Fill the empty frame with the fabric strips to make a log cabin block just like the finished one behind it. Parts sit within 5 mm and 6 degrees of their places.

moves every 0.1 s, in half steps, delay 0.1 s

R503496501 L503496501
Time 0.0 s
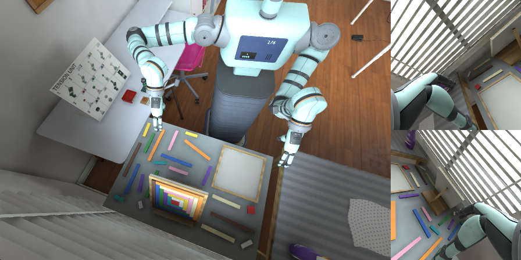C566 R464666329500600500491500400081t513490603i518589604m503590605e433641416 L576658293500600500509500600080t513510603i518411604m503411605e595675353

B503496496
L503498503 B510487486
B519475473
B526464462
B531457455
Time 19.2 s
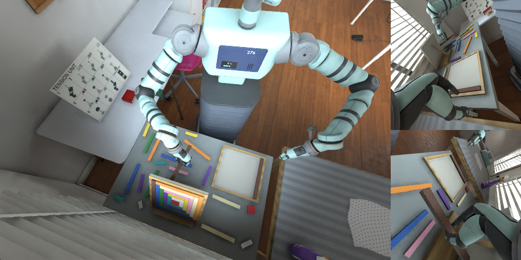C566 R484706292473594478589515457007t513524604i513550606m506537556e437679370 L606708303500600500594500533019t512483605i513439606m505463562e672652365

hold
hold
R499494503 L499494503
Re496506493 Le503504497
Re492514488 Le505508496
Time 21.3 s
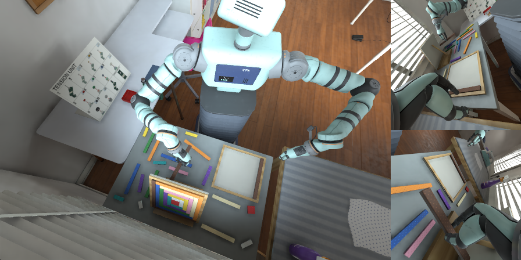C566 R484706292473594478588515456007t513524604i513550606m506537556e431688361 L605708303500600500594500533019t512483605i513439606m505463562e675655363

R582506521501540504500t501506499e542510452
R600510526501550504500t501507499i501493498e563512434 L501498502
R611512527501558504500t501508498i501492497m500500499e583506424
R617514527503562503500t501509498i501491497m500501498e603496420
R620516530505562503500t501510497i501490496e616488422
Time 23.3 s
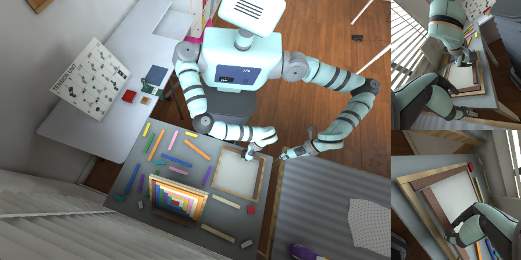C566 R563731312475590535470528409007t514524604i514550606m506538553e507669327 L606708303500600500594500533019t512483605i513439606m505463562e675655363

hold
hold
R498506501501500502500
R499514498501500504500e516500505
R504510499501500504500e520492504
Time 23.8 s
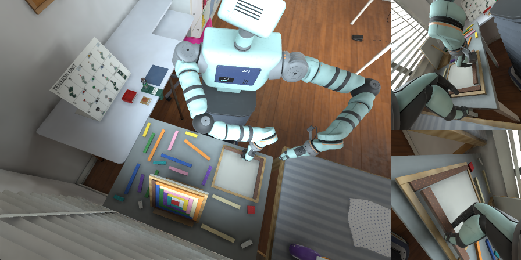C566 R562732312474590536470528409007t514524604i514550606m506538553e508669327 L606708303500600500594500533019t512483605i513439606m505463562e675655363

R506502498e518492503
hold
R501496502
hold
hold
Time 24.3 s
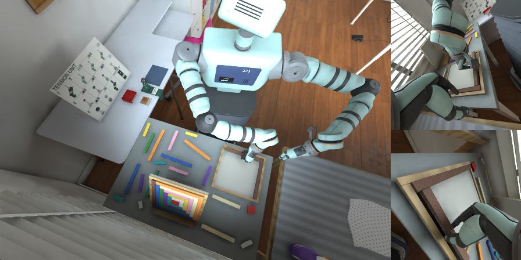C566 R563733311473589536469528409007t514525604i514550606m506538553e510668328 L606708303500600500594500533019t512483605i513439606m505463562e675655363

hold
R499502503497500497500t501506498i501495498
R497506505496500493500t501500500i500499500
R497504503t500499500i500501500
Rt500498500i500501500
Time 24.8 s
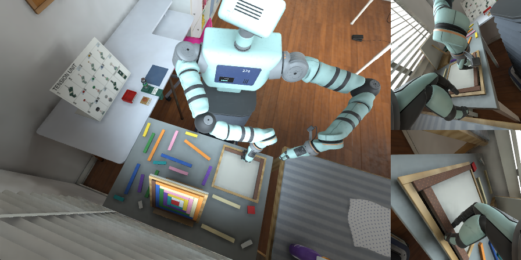C566 R563734311476591535470527408008t514523605i514551606m506538553e508669328 L606708303500600500594500533019t512483605i513439606m505463562e675655363

Rt500498500i500502500
R499494504t500498500i500503500
R500492508t499493500i499512500m500499503
R500492515t499495500m500499506
R501492518t499498500i499507500m500499506
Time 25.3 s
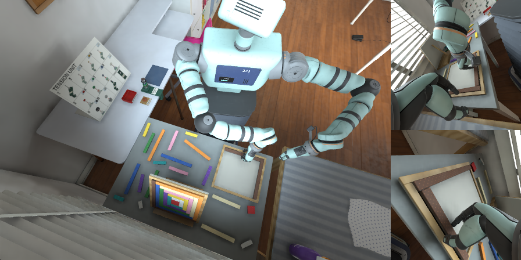C566 R564734313476591535470527408018t513517605i513560606m506537556e509668327 L606708303500600500594500533019t512483605i513439606m505463562e675655363

R503492516i500501500m499500505
R502492512m499500504
R500492506
R497488499
R494480494e498478494
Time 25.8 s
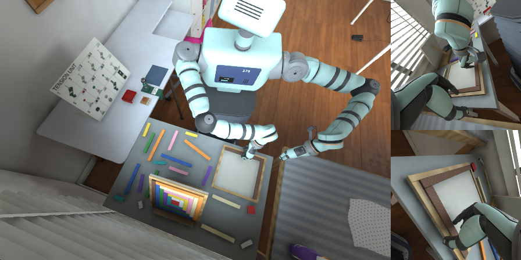C566 R564732315476591535470527408019t513518605i513561606m505536562e509667327 L606708303500600500594500533019t512483605i513439606m505463562e675655363

R484466495499502498500e490458486
R470452497497502497500
R440448495492502496500
R408452493490502495500
R386464489487504493500e382470484
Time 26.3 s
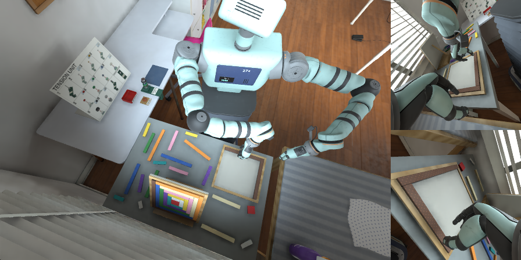C566 R552721312480593530470523407018t513518605i513561606m505536562e495654322 L606708303500600500594500533019t512483605i513439606m505463562e675655363

R377476488487504491500e371484496
R375486488487504491500e367494510
R374494491487504493500e367504524
R373498489487502493500e366510539
R375504488485502492500e365526556
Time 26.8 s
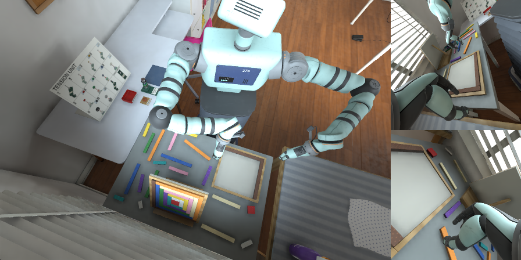C566 R519718308489598518469514406018t513518605i513561606m505536562e458653326 L606708303500600500594500533019t512483605i513439606m505463562e675655363

R376510490485502492500e370534574
R374516491486502494500
R376524490486502494500
R382530490487502491500
R399536491487502493500
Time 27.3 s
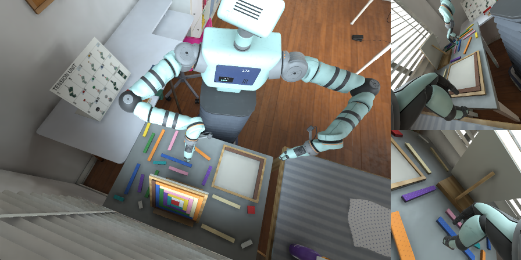C566 R485724305497600505468504405018t513518605i513561606m505536562e427658350 L605708303500600500594500533019t512483605i513439606m505463562e675655363

R422538493490502495500
R451536496493500498500
R474530498496500499500
R489518499
R496506501
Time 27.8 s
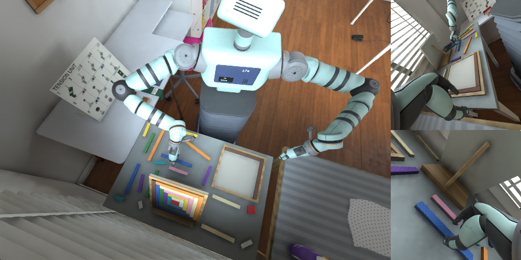C566 R473733303500600500467500405018t513518605i513561606m505536562e420661360 L605708303500600500594500533019t512483605i513439606m505463562e675655363

hold
R501498504
hold
R501498502
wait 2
R501508502t500505500i500493500
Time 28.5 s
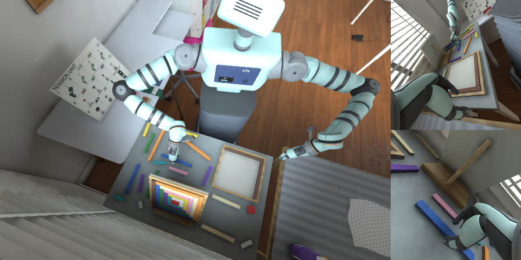C566 R473734303500600500467500406018t513518605i513561606m505536562e420661360 L605708303500600500594500533019t512483605i513439606m505463562e675655363

R501518502502500499500
R500516500t500505500i500493500
R500506500t500505500i500493500
Rt500504500i500493500
Rt500504500i501492500
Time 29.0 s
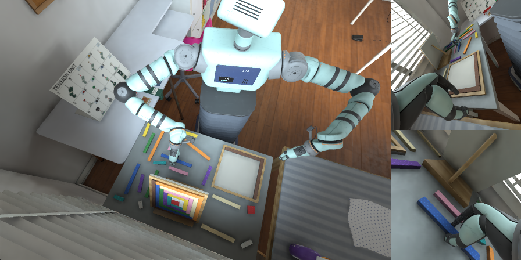C566 R473737303500600501467501406008t513524605i513552606m505536562e421663359 L605708303500600500594500533019t512483605i513439606m505463562e675655363

Rt500503499i500495498
R501492502t500507498i501491497m500500499
R511474501500496500500t501512496i502488495m501500497
R524454497498488501500t501513496e501474489
R551444490498476501500m500500497e509474476
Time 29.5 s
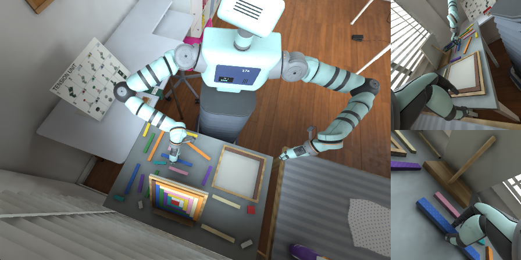C566 R475734303500600500470500405006t513524605i513550606m505537560e421660358 L605708303500600500594500533019t512483605i513439606m505463562e675655363

R581444485498464501500t501511497m500500497e522484462
R601454481496454499500e533494452
R611464480496448499500e540502448
R615472479496446499500m500500497e549502443
R617478479495446497500
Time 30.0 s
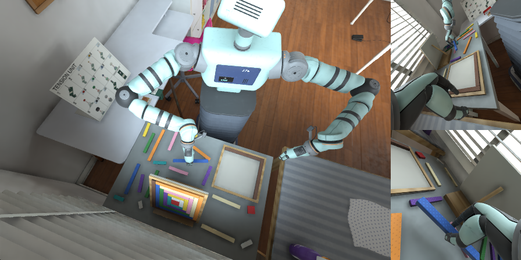C566 R500722298500600497509497400006t513525604i514550606m506537557e431658345 L606708303500600500594500533019t512483605i513439606m505463562e675655363

R617486479495446497500
R617490479495446497500m500500498
R617494479496446495500
R617498479496446495500e576500454
R617502479496444495500
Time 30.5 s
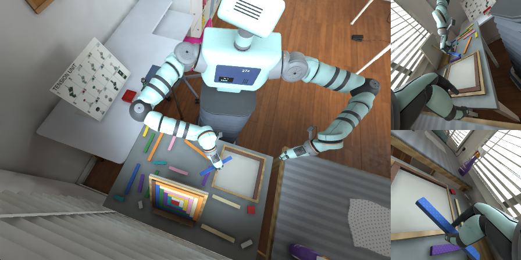C566 R532720291504600495556494417006t513525604i514550606m506537554e449660331 L606708303500600500594500533019t512483605i513439606m505463562e675655363

R617506479496444495500
R615514479496446495500
R611522478496448495500
R597526481496456495500
R577530485496466495500
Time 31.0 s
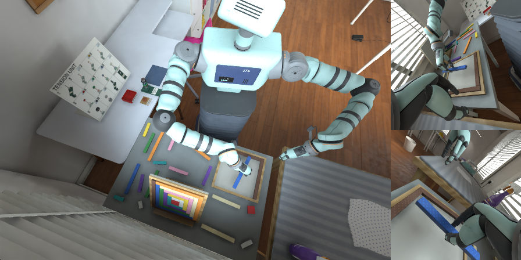C566 R564724285509600496589490455006t513525604i514550606m506537553e476660322 L606708303500600500594500533019t512483605i513439606m505463562e675655363

R548530492499478496500
R524528497499488496500
R506518500
hold
R498500501500500500500
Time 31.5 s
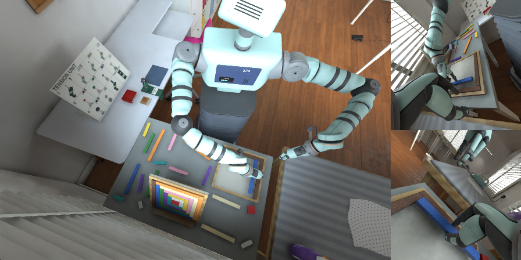C566 R573731283512599497594488469006t513525604i514550606m506537553e485667323 L606708303500600500594500533019t512483605i513439606m505463562e675655363

hold
hold
hold
hold
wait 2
R497496505
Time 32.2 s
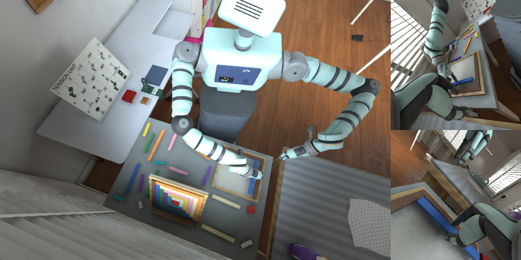C566 R574731283512599497594488469006t513525604i514550606m506537553e485668324 L606708303500600500594500533019t512483605i513439606m505463562e675655363

hold
hold
hold
R501508504497502499500t501505499i501494498
R504516507497504499500t501500500i500499500
R505512509t500499500i500501500
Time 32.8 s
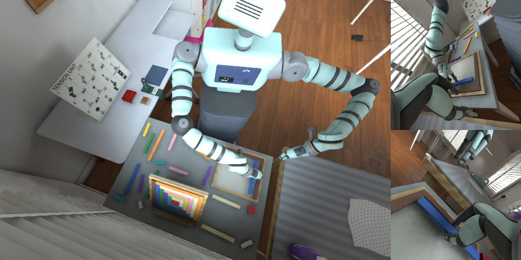C566 R574733283512599496594487468007t513524605i514550606m506537553e485668324 L606708303500600500594500533019t512483605i513439606m505463562e675655363

R502504508499500496500t500499500i500502500
R495498506494500481500t500498500i500502500
R492492502490500468500t500497500i500503500
R502490499492500475500t500492500i500510500m500500503
R516490497t500495500i500508499
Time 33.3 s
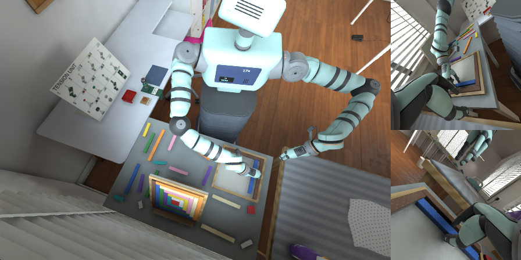C566 R574734284527596491591472469012t513521605i514554606m506537553e480675326 L606708303500600500594500533019t512483605i513439606m505463562e675655363

R523492499t500498500i499506499m500500505
R519492500m500500505
R509492501m500500505
R501492502m500500504
R493488504e496488495
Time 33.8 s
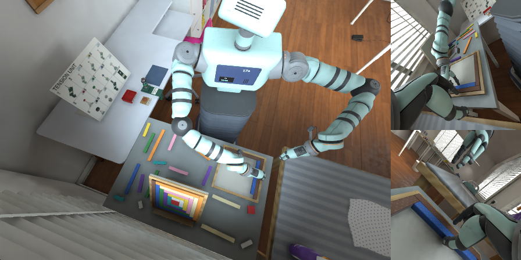C566 R579733283528595491590470469020t513517605i513562605m506537561e484675326 L606708303500600500594500533019t512483605i513439606m505463562e675655363

R487480506i500499500
R478468505498500501500
R466458504499500503500
R434456502497500505500
R406460502497500505500
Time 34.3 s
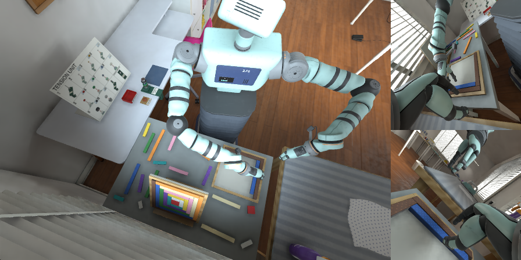C566 R573725283527596490591471469019t513518605i513561605m506536562e474667324 L606708303500600500594500533019t512483605i513439606m505463562e675655363

R389468501496500508500
R380476499497500509500
R379482500497500509500
R377486500497500509500e415480537
R377490500497500509500e423484541
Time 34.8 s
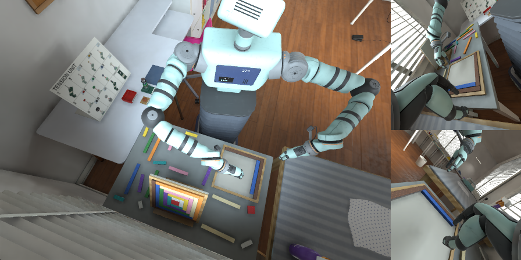C566 R542719282520597486592476470019t513518605i513561605m506536562e449659331 L605708303500600500594500533019t512483605i513439606m505463562e675655363

R376492498497500509500e425492548
R376494498496500508500e430500553
R376498498496500508500e439500552
R378498498497498509500
R378500498497498509500
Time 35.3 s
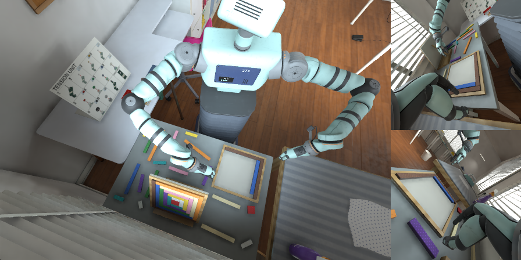C566 R508718281513597481594482470019t513518605i513561605m506536562e430658346 L605708303500600500594500533019t512483605i513439606m505463562e675655363

R378502498497500509500
R378504498497500509500
R380504499494500508500
R380506499494500508500e476498537
R380508497495500510500
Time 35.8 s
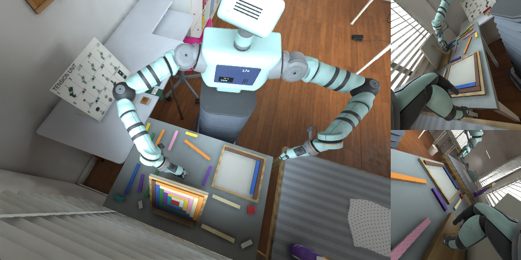C566 R474719280505597477595488472019t513518605i513561605m506536562e421658359 L605708303500600500594500533019t512483605i513439606m505463562e675655363

R380510497497500509500
R382512497497500509500
R380514497495498510500
R382518499495498510500
R386524497495500510500
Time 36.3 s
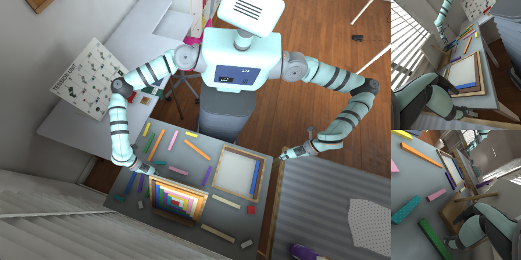C566 R441723278498596473596495473019t513518605i513561605m506536562e419662364 L605708303500600500594500533019t512483605i513439606m505463562e675655363

R401528497494500508500e517540486
R420530498496500508500e523546480
R448530501e523538480
R473526502499500504500e519526481
R488516502
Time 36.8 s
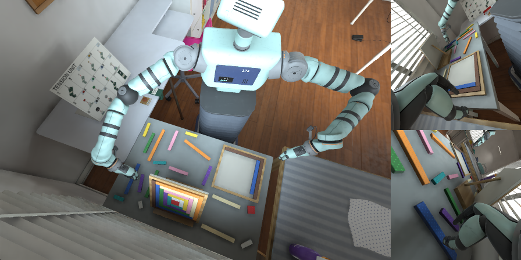C566 R419731278493595470597499474018t513518605i513561605m506536562e423671360 L605708303500600500594500533019t512483605i513439606m505463562e675655363

R498506501
hold
hold
R501496502
hold
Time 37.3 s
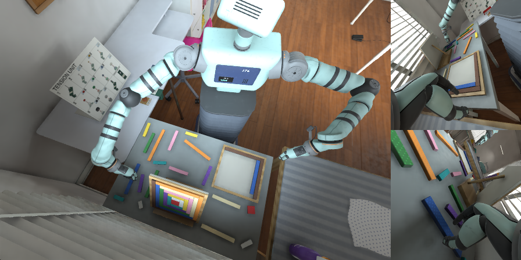C566 R418733278492595470597500474018t513518605i513561605m506536562e424672359 L605708303500600500594500533019t512483605i513439606m505463562e675655363

hold
hold
hold
R504496501
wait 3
R503510503500502500500t500505500i500495500
R504520505
